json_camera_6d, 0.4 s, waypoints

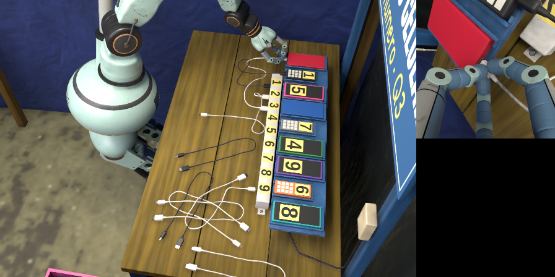R 278 -309 1702, 70 52 49, -69 33 64, 4, tips 0 -6 143, 12 3 145, -12 4 145. Base. Camera 1232, -1 -62 -78
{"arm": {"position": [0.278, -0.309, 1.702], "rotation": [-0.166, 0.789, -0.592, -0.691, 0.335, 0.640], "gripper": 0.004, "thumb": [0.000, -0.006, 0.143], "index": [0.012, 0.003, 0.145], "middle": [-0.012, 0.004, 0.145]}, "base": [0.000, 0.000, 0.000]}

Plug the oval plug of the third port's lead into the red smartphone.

{"arm": {"position": [0.281, -0.308, 1.701], "rotation": [-0.166, 0.789, -0.592, -0.691, 0.335, 0.640], "gripper": 0.000, "thumb": [0.000, -0.005, 0.142], "index": [0.002, 0.001, 0.140], "middle": [-0.001, 0.001, 0.140]}, "base": [0.000, 0.000, 0.000]}
